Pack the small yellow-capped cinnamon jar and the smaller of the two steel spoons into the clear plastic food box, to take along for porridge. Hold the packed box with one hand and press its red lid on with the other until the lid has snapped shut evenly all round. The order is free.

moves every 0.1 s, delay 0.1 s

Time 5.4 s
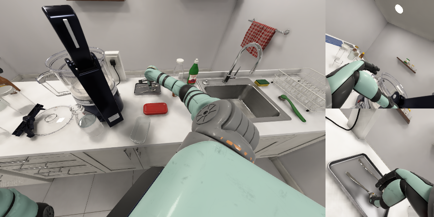C548 R478635426500600500483500599025t512521604i518558605m503558605e533585348 L411528301530512595595492471081t513510603i518411604m503411605e421595240

R500506502
R499513504500499500500
R499517505
R500515503
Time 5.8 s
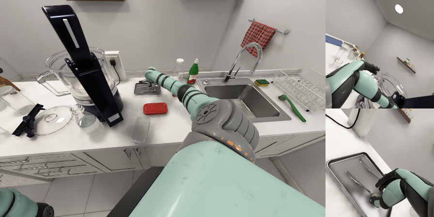C548 R478639427500600500483500598025t512521604i518558605m503558605e530585348 L411528301530512595595492471081t513510603i518411604m503411605e421595240

R501512500
R500508498
R500504498
hold
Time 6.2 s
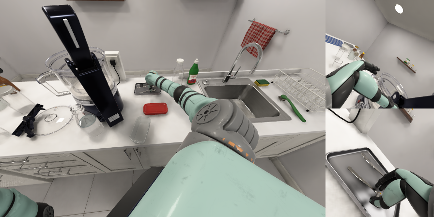C548 R478645428500600500482500598025t512521604i518558605m503558605e526586347 L411528301530512595595492471081t513510603i518411604m503411605e421595240

hold
hold
Rt500503500i500497500m500498500
Rt500505500i500495500m500496500
Rm500496500
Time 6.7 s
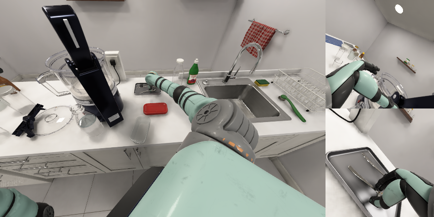C548 R478646429500600500482500598023t513522604i518557605m503558605e526586347 L411528301530512595595492471081t513510603i518411604m503411605e421595240

Rt500505500i500495500m500495500
Rt500504500i500495500m500495500
Rt500504500i500495500
Rt500505500i500495500m500495500
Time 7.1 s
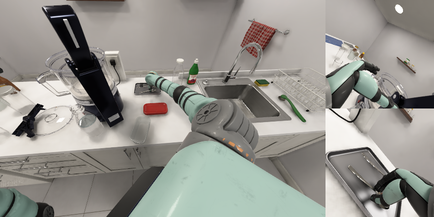C548 R478646429500600500482500598012t513527605i518551605m503552605e526586347 L411528301530512595595492471081t513510603i518411604m503411605e421595240

Rt500505500i500495500m500495500
Rt500505500i500495500m500495500
Rt500506500i500494500m500495500
Rt500503500m500495500
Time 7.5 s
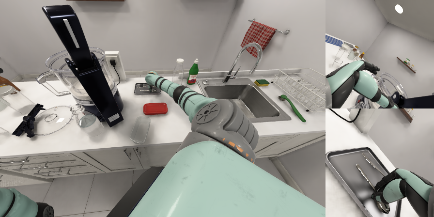C548 R478646429500600500482500598003t513530605i518546606m503547605e526586347 L411528301530512595595492471081t513510603i518411604m503411605e421595240

Rt500504499i500497499m500499500
Rt501510496i499495497m500498498
Rt501515494i499493496m500498497
Ri499493497m500497498
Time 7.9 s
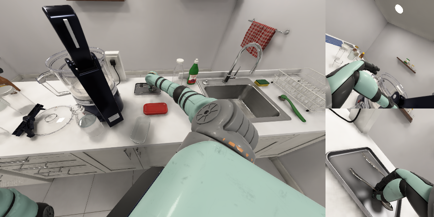C548 R478646429500600500482500598000t513534604i518542605m503544605e526586347 L411528301530512595595492471081t513510603i518411604m503411605e421595240

R500498498t502511496i499492497
hold
hold
Rm500498499
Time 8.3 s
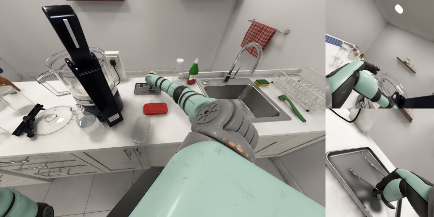C548 R478646429500600500482500598000t512537603i517542605m503543604e526586347 L411528301530512595595492471081t513510603i518411604m503411605e421595240

hold
hold
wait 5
R501498498
hold
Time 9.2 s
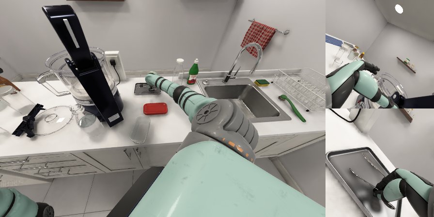C548 R478646429500600500482500598000t512537603i517542605m503543604e526586347 L411528301530512595595492471081t513510603i518411604m503411605e421595240

hold
R501496498
R501494498
R500490498
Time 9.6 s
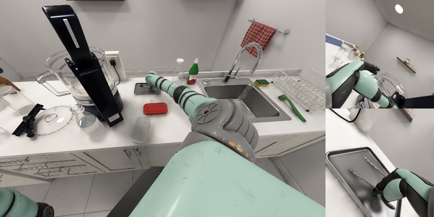C548 R478646429500600500482500598000t512537603i517542605m503543604e526586347 L411528301530512595595492471081t513510603i518411604m503411605e421595240

R500486497
R501481494
R502476491
R502472490
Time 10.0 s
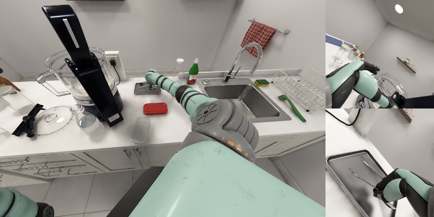C548 R478641428500600500482500598000t512537603i517542605m503543604e530586348 L411528301530512595595492471081t513510603i518411604m503411605e421595240

R502472489
R502477491
R501484493
R500491496
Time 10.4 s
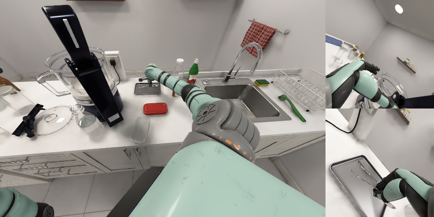C548 R479630424500600500482500598000t512537603i517542605m503543604e536585348 L411528301530511595595492471081t513510603i518411604m503411605e421595240

hold
hold
hold
R500494494500498500500
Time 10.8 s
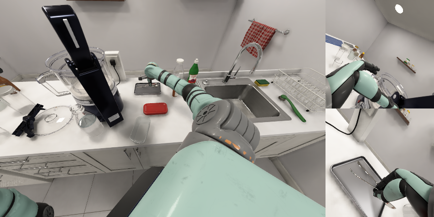C548 R479629423500600500482500598000t512537603i517542605m503543604e537584348 L411528301530512595595492471081t513510603i518411604m503411605e421595240

R500489489500496500500
R500482481500494500500
R499476473500491500500
R498475464500487500500
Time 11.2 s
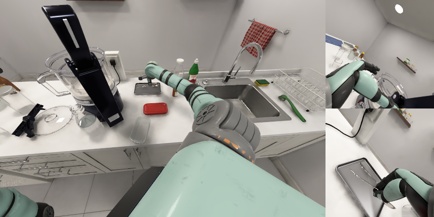C548 R479625419500600500477500597000t512537603i517542605m503543604e541584348 L411528301530512595595492471081t513510603i518411604m503411605e421595240

R498477457499484500500
R498482453499482500500
R498488451499480500500
R498493451499479500500e525495494
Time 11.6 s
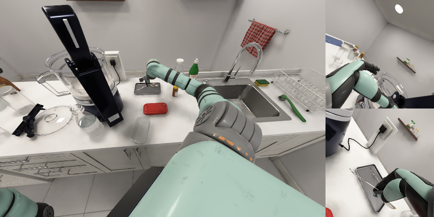C548 R477616402500600501456499590000t512537603i517542605m503543604e553583346 L411528301530511595595492471081t513510603i518411604m503411605e421595240

R498497451499479500500e522495494
R497498450499479500500
R497497451499479500500
R498497451499480501500
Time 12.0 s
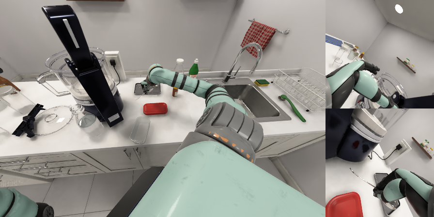C548 R476614381500600501430499572000t512537603i517542605m503543604e563581344 L411528301530512595595492471081t513510603i518411604m503411605e421595240

R498498450499480501500
R498500450499479500500
R497502450499479500500
R497507452499480500500e504508494
